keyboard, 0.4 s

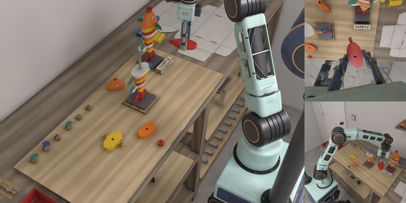R 130 892 1255, 0 100 0, 27 0 96, 52. Base. Camera 1121, 0 70 71, 100 0 0

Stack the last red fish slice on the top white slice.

> a10 r45 s6 e16 x4
